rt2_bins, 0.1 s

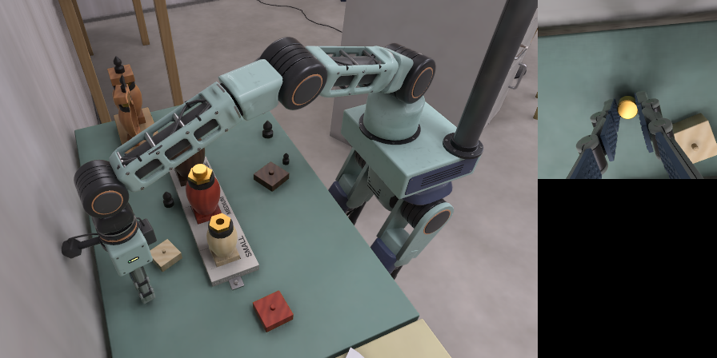R 689 149 939, -1 0 -100, 18 -98 0, 22. Base. Camera 633 652 1673, -28 -65 -70, -92 40 0

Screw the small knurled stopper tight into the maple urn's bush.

0 126 128 137 128 128 137 232 128 128 128
